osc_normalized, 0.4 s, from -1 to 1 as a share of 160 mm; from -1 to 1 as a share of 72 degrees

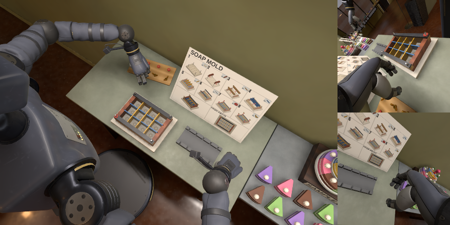R 440 -372 198, -1 0 -100, 100 -1 -1, 36, tips 15 21 125, 24 72 126, 6 72 126, -10 40 66, -21 39 59. L 470 175 121, 3 -2 -100, 25 97 -1, 39, tips 15 -20 125, 24 -73 126, 6 -73 125, -10 -40 66, -22 -40 59. Base. Camera 200 -334 1054, 25 28 -93, 75 -66 1

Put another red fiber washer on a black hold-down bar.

[0.000, 0.000, 0.000, 0.000, 0.000, 0.000, 0.25, 0.000, 0.000, 0.000, 0.000, 0.000, 0.000, 0.000, 0.000, 0.000, 0.000, 0.000, 0.000, 0.000, 0.000, 0.000, 0.457, 0.128, -0.141, 0.005, 0.012, 0.399, 0.20, 0.000, 0.000, 0.000, 0.000, 0.000, 0.000, 0.000, 0.000, 0.000, 0.000, 0.000, 0.000, 0.005, 0.007, 0.004, 0.000, 0.000, 0.000]
